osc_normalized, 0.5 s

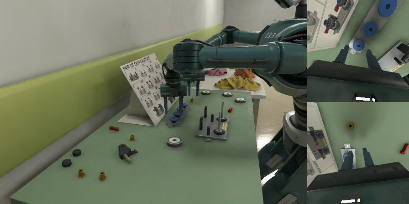R 427 -191 923, -1 0 -100, -98 -20 1, 30. L 470 45 913, 0 0 -100, -94 -35 0, 53. Base. Camera 213 946 1290, 34 -88 -34, -94 -35 -4

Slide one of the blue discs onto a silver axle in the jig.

[0.120, -0.379, -0.116, -0.009, -0.006, -0.270, 0.45, -0.005, -0.003, -0.018, 0.000, 0.000, 0.000, 0.04, 0.000, 0.000, 0.000]
